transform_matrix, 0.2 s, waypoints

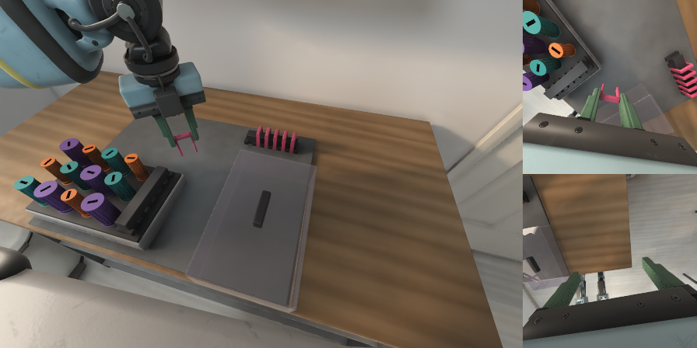R 411 -282 1084, 0 0 -100, 0 -100 0, 110. L 485 224 946, 0 0 -100, 59 -81 0, 33. Base. Head 11 52. Camera 212 15 1224, 60 12 -79, 20 -98 0
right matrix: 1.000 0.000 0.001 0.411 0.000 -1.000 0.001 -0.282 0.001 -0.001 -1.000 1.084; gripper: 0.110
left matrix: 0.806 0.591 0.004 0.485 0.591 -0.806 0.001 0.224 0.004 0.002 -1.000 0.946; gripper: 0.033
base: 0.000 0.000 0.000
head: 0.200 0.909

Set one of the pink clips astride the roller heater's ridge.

right matrix: 1.000 0.000 0.000 0.411 0.000 -1.000 0.000 -0.282 0.000 0.000 -1.000 1.083
left matrix: 0.932 0.363 -0.005 0.427 0.363 -0.932 0.008 0.254 -0.001 -0.009 -1.000 0.941; gripper: 0.000
